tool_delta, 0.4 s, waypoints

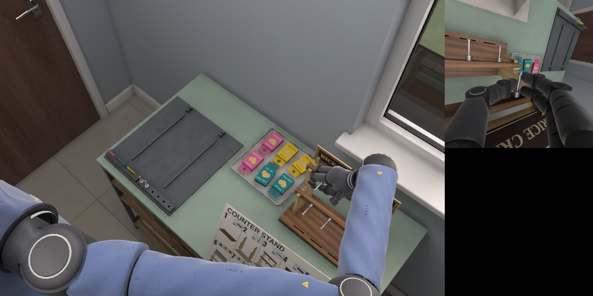R 265 1322 677, -38 85 37, -68 -53 50, 4, tips 0 -13 177, 15 13 178, -15 14 178. Base. Camera 1620, -4 85 53, 100 4 0

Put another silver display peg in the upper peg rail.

R501500500500500500502t500498500i500502500m500502500
